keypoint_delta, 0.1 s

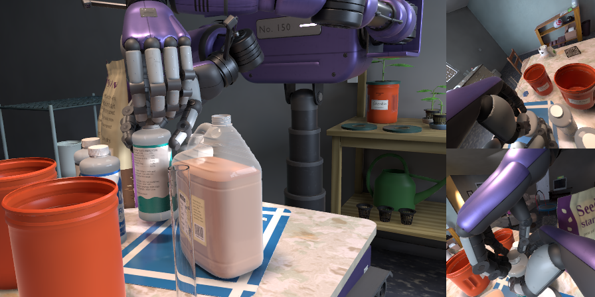R -156 160 882, -20 68 -71, -96 0 27, 72, tips 26 33 217, 36 132 219, 7 131 219, -22 125 213, -48 129 191. L -167 99 870, 0 100 0, -24 0 97, 29, tips 27 -53 217, 37 -106 219, 6 -111 219, -22 -103 213, -48 -106 191. Camera 386, -1 21 98, 100 4 0

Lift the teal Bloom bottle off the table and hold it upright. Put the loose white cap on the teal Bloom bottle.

R500497501486500504514500496t505534493i499478496m501488497r500500500l500500500 L500500501506500487493500514t503468489i499518493m501514494
